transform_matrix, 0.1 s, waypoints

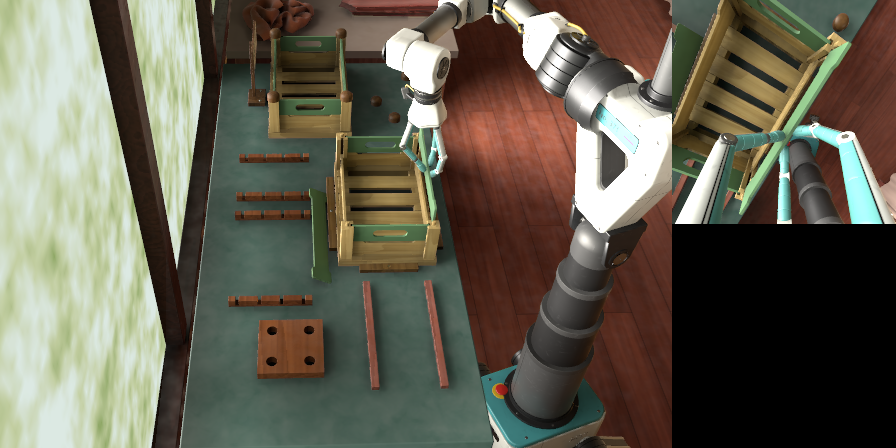R 227 -363 148, -9 2 -100, -94 33 9, 17, tips 0 -5 198, 16 11 200, -17 11 200. Base. Camera 949 829 1328, -27 -65 -71, -93 36 2
matrix: -0.329 -0.940 -0.090 0.227 -0.944 0.328 0.023 -0.363 0.007 0.092 -0.996 0.148; gripper: 0.017; thumb: 0.000 -0.005 0.198; index: 0.016 0.011 0.200; middle: -0.017 0.011 0.200
base: 0.000 0.000 0.000

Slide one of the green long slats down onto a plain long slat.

matrix: -0.330 -0.939 -0.098 0.227 -0.944 0.329 0.024 -0.363 0.009 0.100 -0.995 0.145; gripper: 0.015; thumb: 0.000 -0.002 0.196; index: 0.016 0.009 0.199; middle: -0.017 0.009 0.199
base: 0.000 -0.001 0.000
